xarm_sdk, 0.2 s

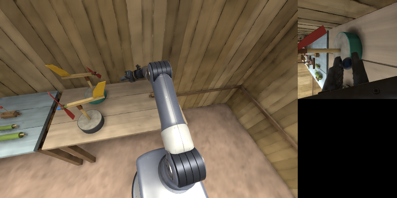R 750 202 176, 36 80 -48, 28 -58 -76, 17. Base. Head -12 52. Camera 16 138 809, 61 -13 -78, -20 -98 0
arm.set_servo_cartesian([749.5, 202.2, 175.9, -122.0, -25.7, -9.3])
arm.set_gripper_position(128)
base.move(0.0, 0.0, 0.0)
head.move(-11.7, 51.6)

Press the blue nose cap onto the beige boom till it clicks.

arm.set_servo_cartesian([753.1, 237.6, 198.4, -111.3, -24.7, -13.9])
arm.set_gripper_position(0)
base.move(0.0, -0.1, 0.0)
